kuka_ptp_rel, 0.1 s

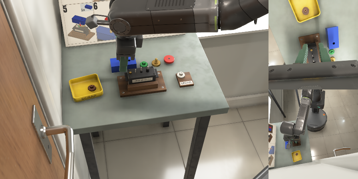R joints 5 56 44 -4 72 -14, 757 -135 97, 12 -7 -99, 18 -98 9, 28. Torso joints 371. Camera 633 517 739, 9 -65 -75, -99 -12 -2

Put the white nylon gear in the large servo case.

PTP_REL {A1 0.96, A2 -2.26, A3 4.08, A4 0.60, A5 -0.81, A6 0.24}
